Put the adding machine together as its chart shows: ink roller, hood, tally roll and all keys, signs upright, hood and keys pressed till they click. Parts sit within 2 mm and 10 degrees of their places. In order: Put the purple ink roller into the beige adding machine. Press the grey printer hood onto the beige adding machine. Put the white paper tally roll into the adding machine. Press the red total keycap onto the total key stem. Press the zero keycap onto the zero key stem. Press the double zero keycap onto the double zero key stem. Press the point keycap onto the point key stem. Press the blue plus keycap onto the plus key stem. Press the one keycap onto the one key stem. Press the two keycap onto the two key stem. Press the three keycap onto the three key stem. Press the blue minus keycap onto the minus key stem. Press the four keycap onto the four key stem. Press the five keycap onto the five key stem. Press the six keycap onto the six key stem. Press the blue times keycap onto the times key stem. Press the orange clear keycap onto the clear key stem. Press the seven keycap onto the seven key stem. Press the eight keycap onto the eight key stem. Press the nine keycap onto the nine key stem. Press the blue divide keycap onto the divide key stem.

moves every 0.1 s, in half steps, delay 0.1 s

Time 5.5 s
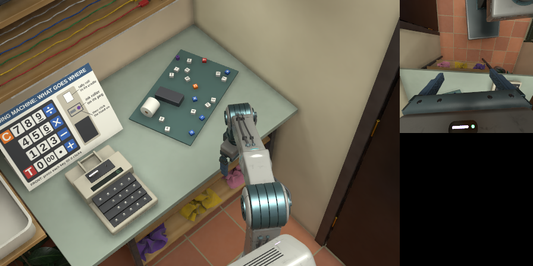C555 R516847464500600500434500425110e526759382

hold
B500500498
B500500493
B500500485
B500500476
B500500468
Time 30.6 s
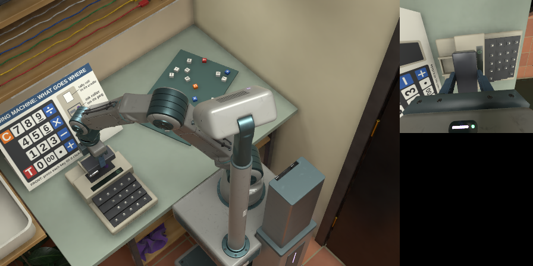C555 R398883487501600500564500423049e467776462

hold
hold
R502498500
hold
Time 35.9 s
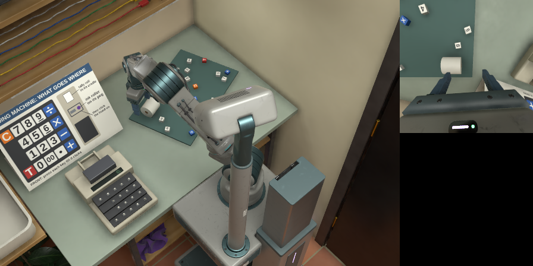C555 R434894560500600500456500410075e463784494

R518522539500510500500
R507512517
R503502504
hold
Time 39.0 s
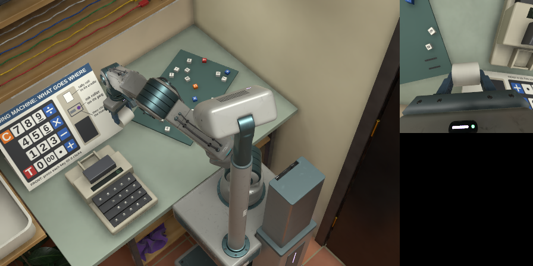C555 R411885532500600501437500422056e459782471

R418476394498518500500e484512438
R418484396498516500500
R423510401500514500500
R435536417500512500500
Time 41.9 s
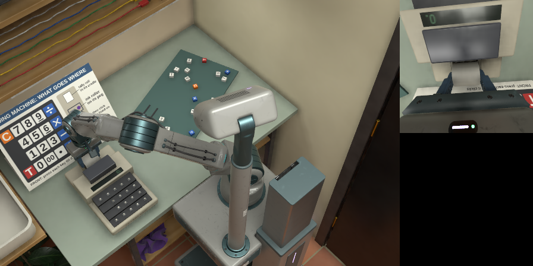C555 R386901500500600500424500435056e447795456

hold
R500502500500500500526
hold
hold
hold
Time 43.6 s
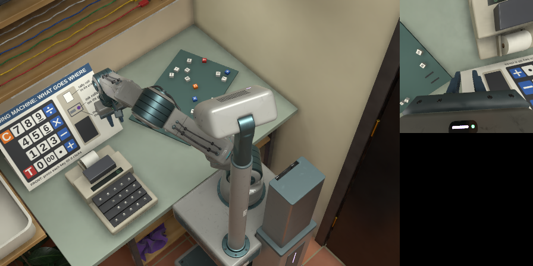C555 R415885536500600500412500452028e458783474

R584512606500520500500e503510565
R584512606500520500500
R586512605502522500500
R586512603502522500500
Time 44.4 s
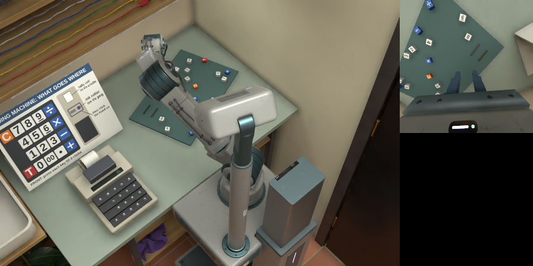C555 R448890578500600499402500479028e460791502

R586512603500520500500e523544585
R584512606500520500500e527550586
R584512606502518500500e537552586
R586512603502516500500e548554586
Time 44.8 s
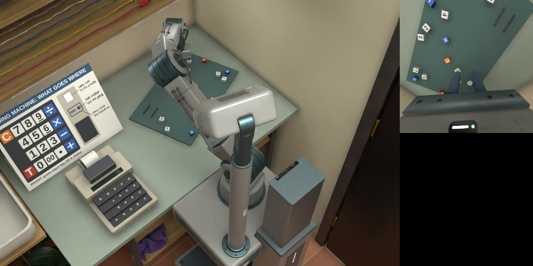C555 R469893604500600499400500496028e467803525

R583516602500514500500e554564587
R576534597500512500500e556576585
R567552583502510500500
R543558553502508502500
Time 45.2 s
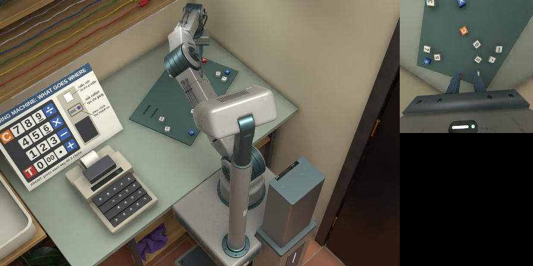C555 R486899625500600499400500506028e479818543

R519552525
R504530507
R498510500
hold
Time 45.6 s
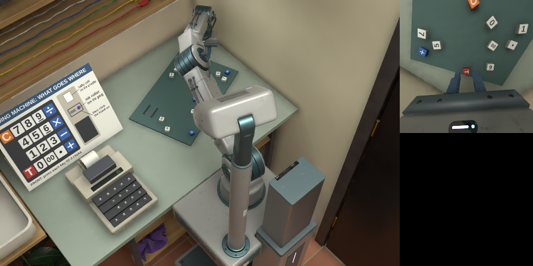C555 R490908630500600500400500508028e482823547

hold
R500500500
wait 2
R500510500
R500522502
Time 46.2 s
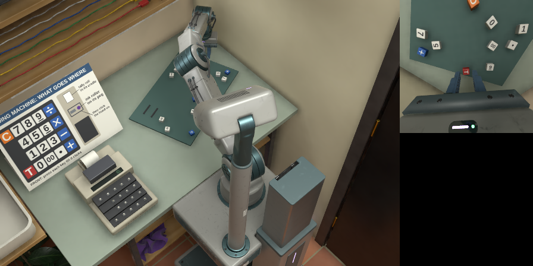C555 R490908630500600500400500508028e482823547

R500526502
R500522502500502500500
R500512500
hold
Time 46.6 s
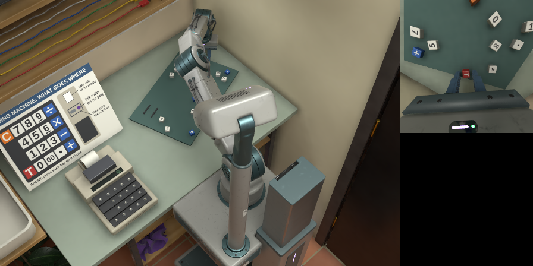C555 R490913631500600500400500509028e482826548

R500500500
R500500500500500500480
hold
hold
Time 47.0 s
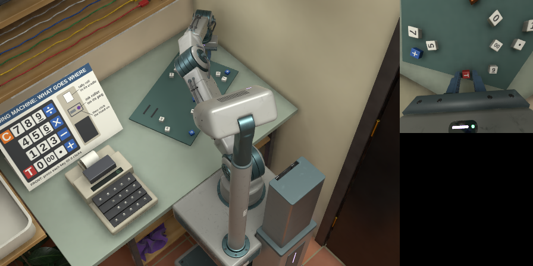C555 R490913631500600500400500509017e482826548

hold
hold
hold
R495478487
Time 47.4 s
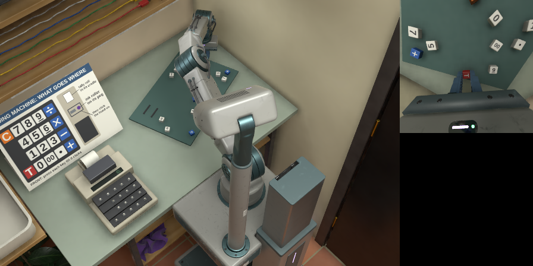C555 R490913630500600500400500509017e482826548

R488458468500502500500
R470456432500506500500
R456470401500508498500e436426425
R451482385500512498500e434428413
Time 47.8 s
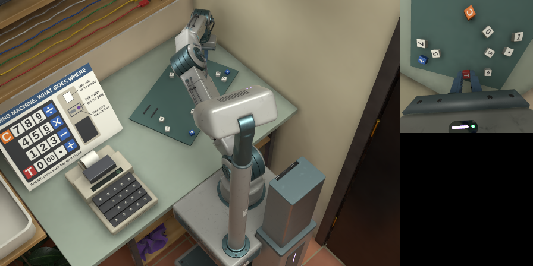C555 R486906620499600500401499512017e473813537

R450488379498514500500e444434411
R450494379498516500500
R449494378498516498500
R449492378498518498500
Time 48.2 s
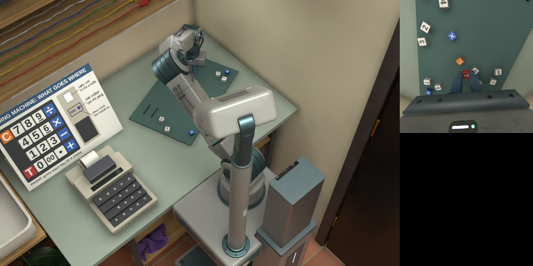C555 R475904595499600501402499522017e463799517

R450490379500518500500e470454402
R450490379500520500500
R450488379498520498500
R452486379498520498500
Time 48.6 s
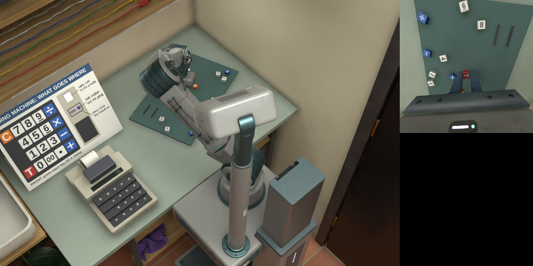C555 R464902569500600501407500536017e458789496

R454486379498520500500e496466397
R454486379500522500500
R452484379500522500500
R452482381498520500500
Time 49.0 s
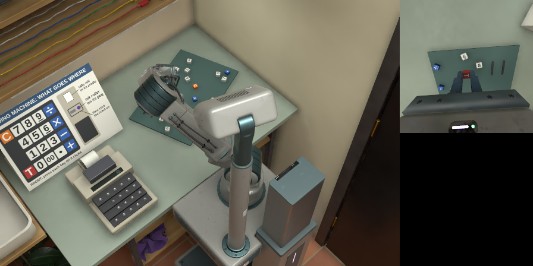C555 R454899543500600501413500550017e459782473

R454480381498520500500e522480396
R454482379498520500500e526486393
R453482377500518500500
R454484379500518498500
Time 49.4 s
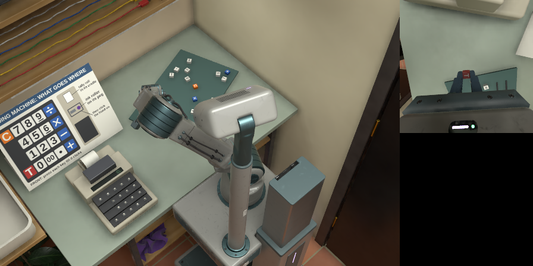C555 R446895520500600500421500561017e464779456

R454486381498516498500
R452488381498516500500
R452490379498514500500e536512413
R452494379500512500500e530520415
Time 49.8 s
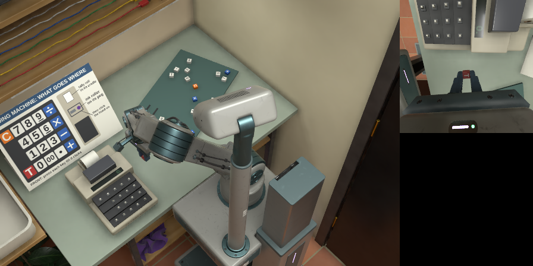C555 R435891491500600500430500571017e474779431

R447500378500512500500e527524421
R448504380e523526432
R448508382e521530439
R449514386e513532444
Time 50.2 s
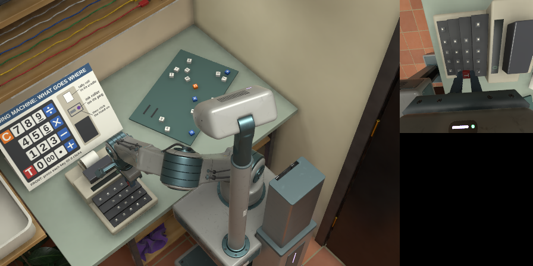C555 R424891465500600501435500576017e479785415

R454518393e506534450
R466520419e501530463
R478522449
R489516478
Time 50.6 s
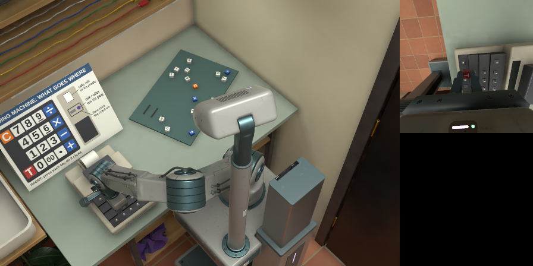C555 R415895445500600501435500576017e480791407

hold
hold
hold
hold
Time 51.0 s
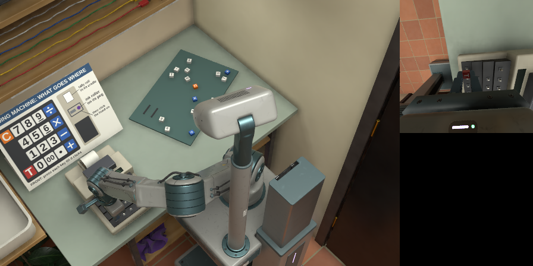C555 R415897443500600500435500576017e479792406

hold
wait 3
R500510502500502500500
R500520502
R500526502
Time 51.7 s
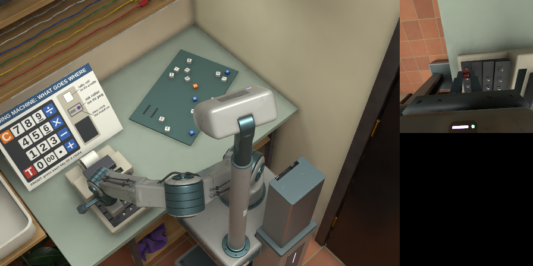C555 R415899443500600500435500576017e478793406

R500524502
R500520502
R500516500
R500514500
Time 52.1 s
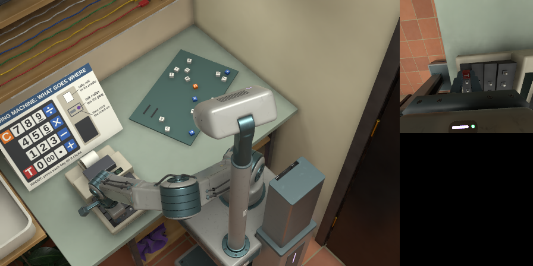C555 R415904443500600500435500576017e476795406

R500514500
R500514502
R500516502
R500518502
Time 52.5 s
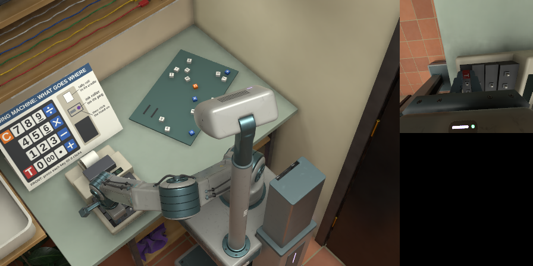C555 R415904443500600500435500576017e475795406

R500514502
R500506502
R500498502
hold
R500496502
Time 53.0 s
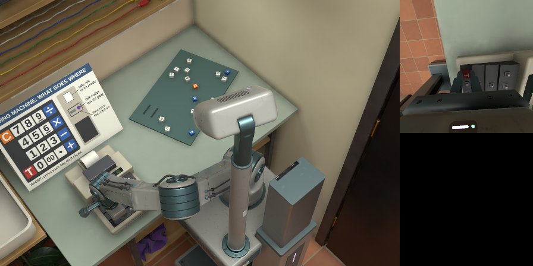C555 R415904443500600500435500576017e476795406

hold
hold
R500500500
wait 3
R500500502500500500510
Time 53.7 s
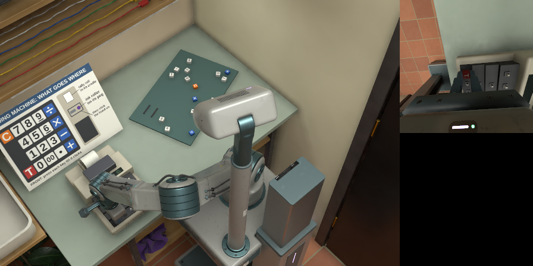C555 R415904443500600500435500576017e476795406

R500500502500500500506
hold
hold
R502490502
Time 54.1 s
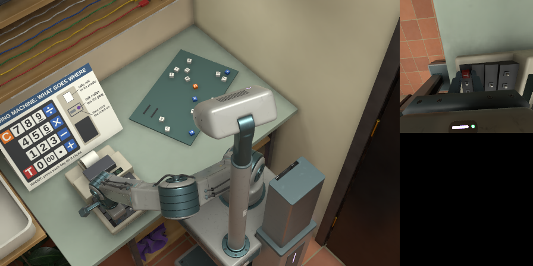C555 R415905444500600500435500576023e475795406

R504466511
R513448534
R528450570500496500500
R538464600500490500505e502458553
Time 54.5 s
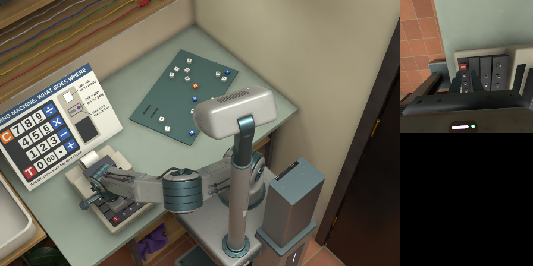C555 R418896451500600500434500575023e478788411

R544480618500482500500e488462562
R546494621500474500500e479466571
R548500621500470500500e475468578
R548502621500466500500e474474583
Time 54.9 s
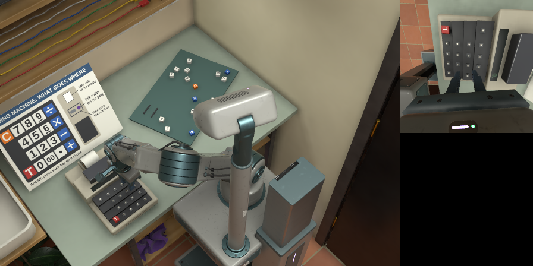C555 R427893477500600499422500563028e475781427

R546504621502462500500
R544506622502460500500
R546508621502458500500
R546510621500456500500
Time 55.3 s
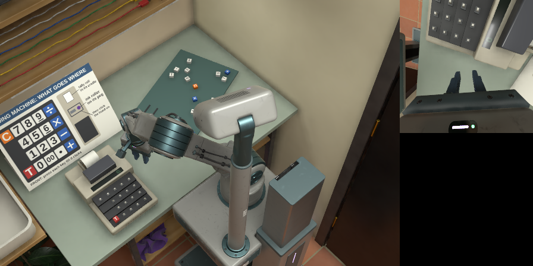C555 R437895503500600500407500538028e469777447

R546512621500456500500e474502597
R544514622502454500500e476508594
R544514622502454500500e481512598
R544514622500454500500e485516601
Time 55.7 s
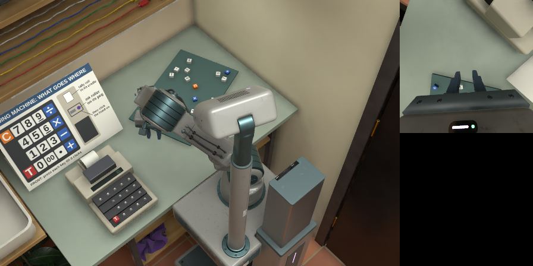C555 R445897525500600500400500509028e465777463

R544514622500456500500e490520602
R544512622502456500500e495522601
R544512622502458500500e501526598
R542512622500460502500e505532597
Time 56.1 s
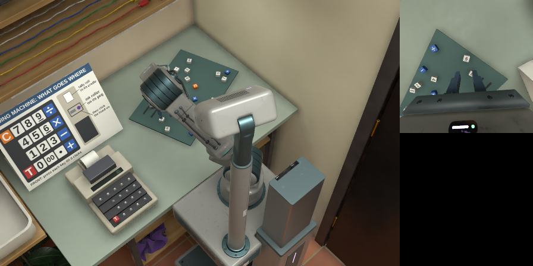C555 R455901555500600500404500473028e463783490

R542512622500464500500
R542510620502468500500
R542508622502470500500
R542508620500476502500
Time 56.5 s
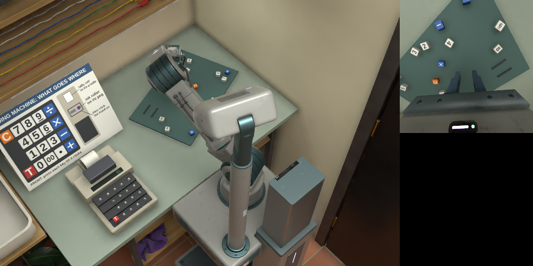C555 R464903581500600500414500450028e465792511

R539512617500484502500
R532516602e517556574
R525520573502498500500
R512520542
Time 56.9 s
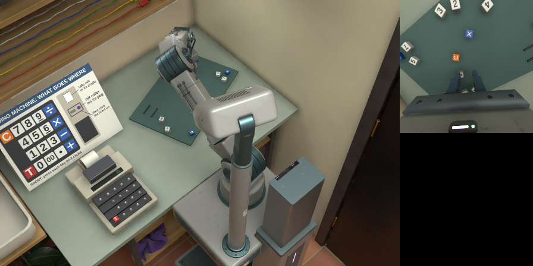C555 R471906602500600499418500443028e469803527

R506510519
R501502504
hold
hold
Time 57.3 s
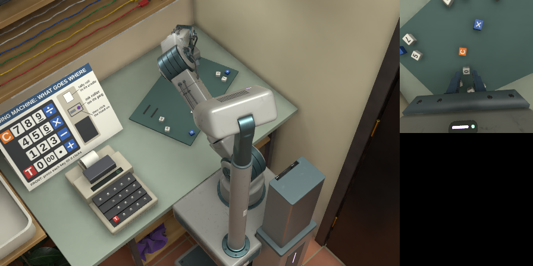C555 R472908605500600500418500443028e470805529

hold
R500512500
R500522500
R500526500
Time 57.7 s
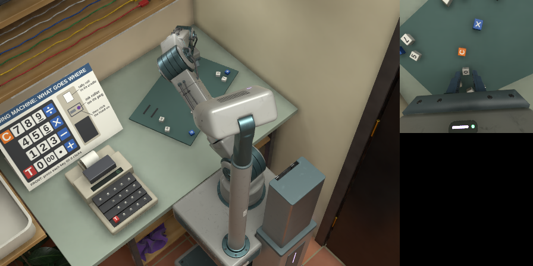C555 R472910605500600500418500443028e470806529

R500520500
R500512500
hold
hold
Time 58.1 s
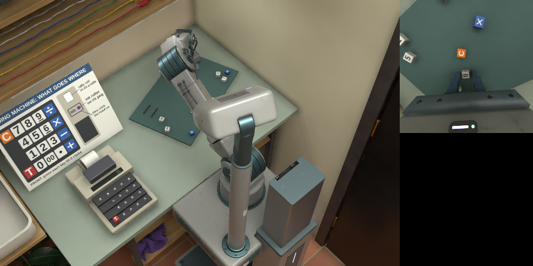C555 R472913605500600500418500443028e469807530

R500500500500500500481
hold
hold
hold
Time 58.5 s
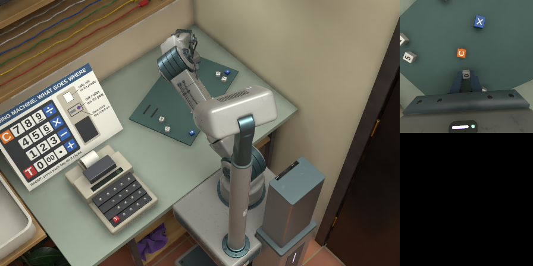C555 R472913605500600500418500443017e469807530

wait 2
R495478485
R489458463
R477456427500492500500
R467472394500482500500e483436422
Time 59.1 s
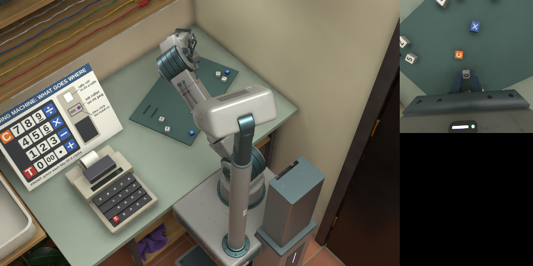C555 R470907599500600500418500443017e469799523

R459486376500474500500
R456492372500466498500
R459494374498460498500
R459492374498456498500
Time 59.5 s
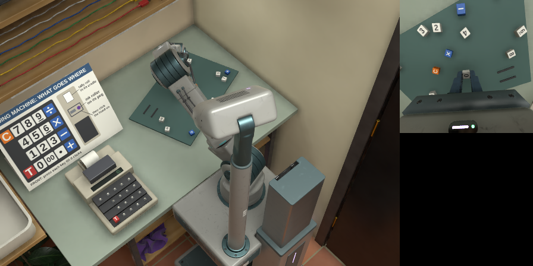C555 R462904573500600501432500427017e468786505

R458488372498454500500
R456486372500450500500e519454421
R457484374500448500500e521460422
R457480376500446500500e526462426
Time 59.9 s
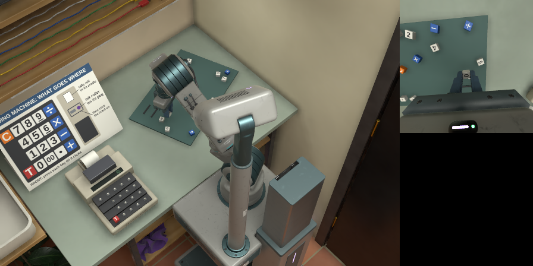C555 R453902546500600501462501407017e472776488

R459478376498446500500
R459476376498446498500
R457476376500446498500
R457476376500448500500
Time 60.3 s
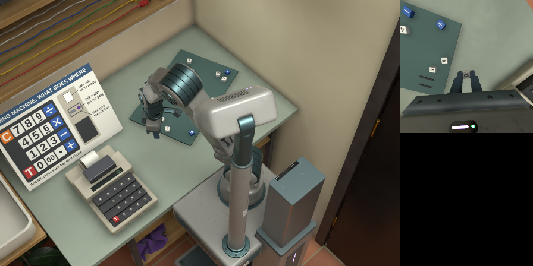C555 R444897519500600500502500400017e479769474

R459478374498450500500
R457480376498452500500
R457484376500454500500
R457486374500456500500
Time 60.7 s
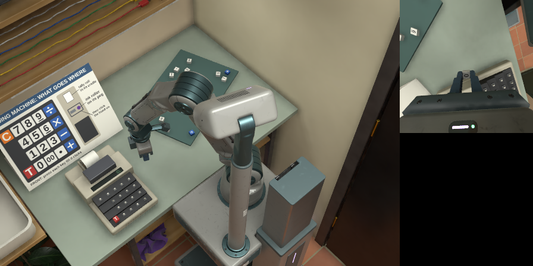C555 R435892492500600500538500407017e485766465

R456492372498462500500e497504456
R457500374498468500500
R459512378498476500500
R461518387498486500500
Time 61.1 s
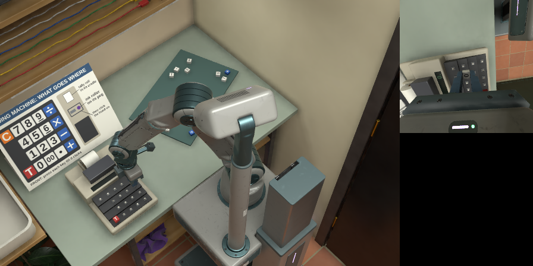C555 R426892465500600500561500421017e483767455

R471524414498494500500
R481524445
R491516475
hold
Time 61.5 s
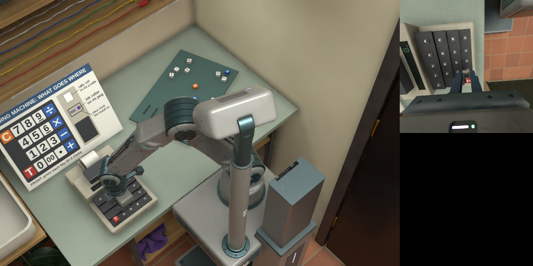C555 R421896449500600500565500424017e478771449

R500500500500500500500
hold
hold
hold
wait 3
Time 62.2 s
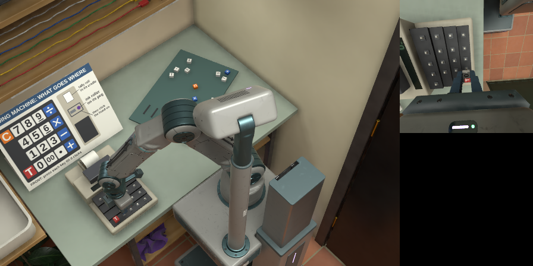C555 R421897448500600500565500424017e478771449

R500512500
R500524500
R500528500
R500524500
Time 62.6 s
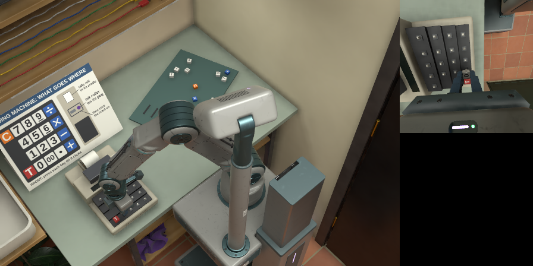C555 R421901448500600500565500424017e475773449

R500520500
R500516500
R500514500
R500514502
